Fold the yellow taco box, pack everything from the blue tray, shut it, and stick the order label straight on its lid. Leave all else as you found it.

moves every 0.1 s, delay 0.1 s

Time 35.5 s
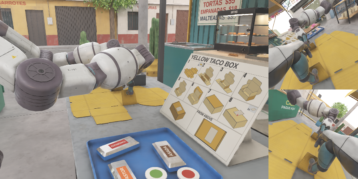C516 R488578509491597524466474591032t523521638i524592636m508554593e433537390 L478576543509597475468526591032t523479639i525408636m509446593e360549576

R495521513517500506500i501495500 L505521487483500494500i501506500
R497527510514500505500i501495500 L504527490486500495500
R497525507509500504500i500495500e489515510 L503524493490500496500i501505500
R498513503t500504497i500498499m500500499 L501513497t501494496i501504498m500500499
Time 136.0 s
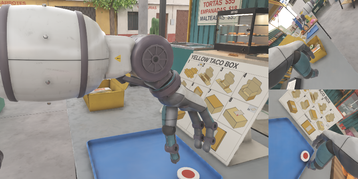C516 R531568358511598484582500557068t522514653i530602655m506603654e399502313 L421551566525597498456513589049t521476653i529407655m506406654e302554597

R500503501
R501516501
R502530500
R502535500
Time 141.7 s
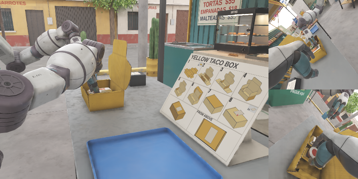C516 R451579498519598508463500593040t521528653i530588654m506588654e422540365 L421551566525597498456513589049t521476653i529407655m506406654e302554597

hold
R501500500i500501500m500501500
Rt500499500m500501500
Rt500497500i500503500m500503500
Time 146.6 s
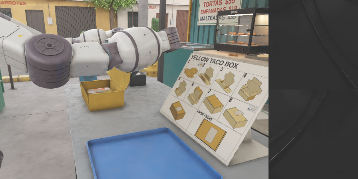C516 R489543487465585540435447554080t521508654i530609655m506608654e443521391 L466542550501585447510553584078t522492653i530393655m506393654e366527591

R492501493500522500500t500507500i500493500m500493500 L489501499501477500500t500493500i500505500m500507500
R491502495500524500500t501509500i500491500m500491500 L490502498501476500500t501490500i500506500m500510500
R490502497499526499500t501510500i500490500m500490500 L491502496501475500500t501489500i500508500m500511500
R489501499499526499500t502509500i500495500m500495500 L491501494501473500500t502496500i500505500m500505500
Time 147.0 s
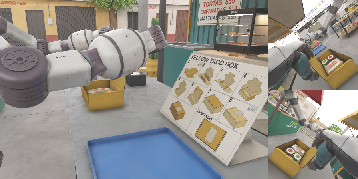C516 R487544486481586547457450575065t519515653i530599655m506600655e434527371 L462542549518586453481550584065t519484653i530399655m506399655e347535599

R488500502500526499500t502503500i500496500m500495500e475501454 L493500491502473500500t502497500i500505500m500505500
R487499505500527499500t502503500 L494500488502473500500t503497500m500502499
R486499509499527499500t502504500 L496500485502473500500t504485499i500510499m500506499e464497513
R485499513499526499500t503508499i500494499m500498499 L498500481501474500500t505473495i500517497m499509498
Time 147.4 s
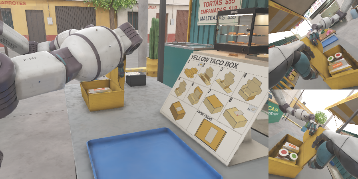C516 R482544487501588547488453587055t519518653i530594655m506594655e424527352 L460543545533588466449547572055t519480653i529405655m507405654e328537605

R484499520500521499500t503519497i500488497m500495498 L503499475501478499500t504473495i500516497
R484499526501514499500t503523496i499485497m500493498 L508498470501485499500i500512498m500510499
R489499530502499499500t501499501i500505501m500502501 L513498470499500499500t500514503i500489503m500496502
R493499529503487500500t501491502 L514499474498513499500t500524504i500484503m500493502
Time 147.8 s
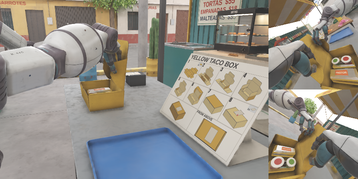C516 R476544496513589544510454588030t521534651i530581652m506588653e422524346 L462542535540589477432545558017t522456649i529423652m506416653e323538606

R503501493499503500500t501486502 L497502508501497500500t500527504i500486502
R505502481498511500500t501492500m500501500 L491502518t500517501
Rt500495500 Lm500499500
Rt500499500 Lt500502500
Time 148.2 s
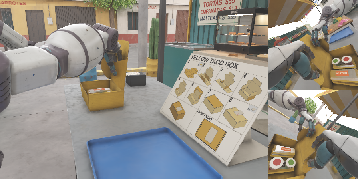C516 R476544496513589544510455589054t521519653i530593655m506593654e423523347 L462543535540589477432545558059t521487654i530407655m506408655e324537606

R503502500t501501500 Lt500498500
Rt501503500 Lt501495500
Rt500504500 Lt500493500
R498499502500499500500t500505500 L500499498499501500500t500492500
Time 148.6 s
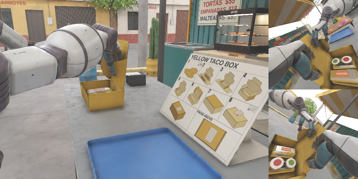C516 R477544496513589544511455589054t522518653i530593655m506593654e423523347 L463543535540589477432545558059t521486654i530407655m506407655e324537606

R497499513501492500500 L507498489498507500500t500492500
R496500523502487500500t501505500 L514498482498512499500t501492499
R499501518502490501500 L513500487498509499500t501492499
Rt501505500 Lt501493499
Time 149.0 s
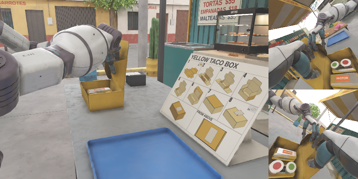C516 R475544502508588547500453588051t521521653i530593655m506593654e425526352 L466542530538588471439547564052t521480653i530407655m506407655e330538604

R498498500 L499498499
Lt501496500
hold
hold
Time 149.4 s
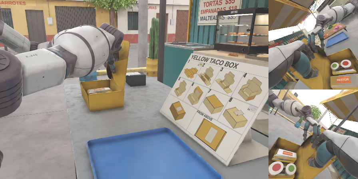C516 R475543503507588547498453588049t521524654i530593655m506593654e426526354 L466542529538588470440547565048t522476653i530407655m506407655e331538603

R496497484500493501500 L491494515499508501500
R487493469500487502500 L482484528498514502500t500499500
R474492473500490497500t500501499 L486468526498511501500
R464495486498496490500t500500499 L495459518498505501500t499500500
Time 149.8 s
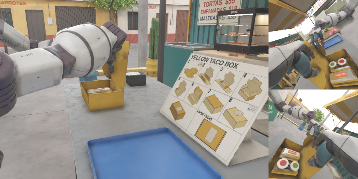C516 R471542495501588548489452587048t521524654i530593655m506593654e424525351 L462537537532588465448548571047t522475653i529407655m506407655e330536606

R467499498496500482500t500499500 L501458519498504499500t499501500
R475503508495501475500t500498500 L503465524498506495500t499502500i500499500m500499500
R482506514495501472500 L504484533495510490500t500506500i500496500m500496500
R486505515495501472500t500498500i500502500m500502500 L505501541493514486500t500503500i500499500m500499500
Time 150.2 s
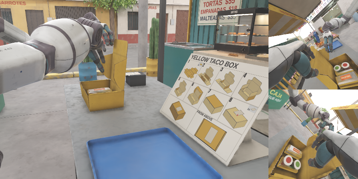C516 R459542495528586543476463590049t522524653i530593655m506593654e420522343 L462521546534585459457553573049t521476653i530406655m506407655e333530608

R488506516495501471500t500497500 L507510543492516484500t500505500i500497500m500497500
R489505516496501471500m500502500 L511510541493515484500t500506500i500495500m500495500
R490506516497501471500 L523510534495510489500t500510500i500491500m500491500
R492507516498501471500 L534509523498505495500m500492500
